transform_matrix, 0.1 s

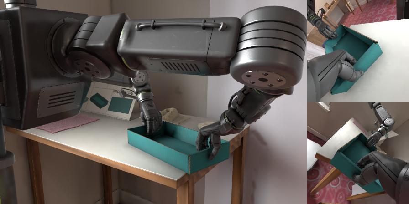R 364 -326 776, 5 13 -99, 33 93 14, 20, tips 13 27 103, 17 60 105, 3 60 105, -11 59 103, -23 56 92. L 473 -48 765, 6 12 -99, 47 87 14, 3, tips 14 -31 103, 15 -47 103, 2 -46 102, -10 -45 101, -23 -50 91. Base. Camera -332 -597 1082, 82 53 -20, 54 -84 -1
right matrix: -0.942 0.333 0.046 0.364 0.336 0.933 0.128 -0.326 0.000 0.136 -0.991 0.776; gripper: 0.020; thumb: 0.013 0.027 0.103; index: 0.017 0.060 0.105; middle: 0.003 0.060 0.105; ring: -0.011 0.059 0.103; little: -0.023 0.056 0.092
left matrix: -0.879 0.472 0.063 0.473 0.476 0.871 0.120 -0.048 0.001 0.135 -0.991 0.765; gripper: 0.003; thumb: 0.014 -0.031 0.103; index: 0.015 -0.047 0.103; middle: 0.002 -0.046 0.102; ring: -0.010 -0.045 0.101; little: -0.023 -0.050 0.091
base: 0.000 0.000 0.000

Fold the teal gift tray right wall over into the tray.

right matrix: -0.941 0.335 0.044 0.363 0.338 0.932 0.129 -0.328 0.002 0.136 -0.991 0.775; gripper: 0.005; thumb: 0.013 0.028 0.103; index: 0.017 0.054 0.104; middle: 0.003 0.058 0.105; ring: -0.011 0.057 0.102
left matrix: -0.880 0.471 0.062 0.474 0.475 0.872 0.120 -0.047 0.002 0.135 -0.991 0.762; gripper: 0.000; thumb: 0.015 -0.061 0.088; index: 0.017 -0.029 0.094; middle: 0.004 -0.038 0.097; ring: -0.010 -0.044 0.101; little: -0.022 -0.050 0.091
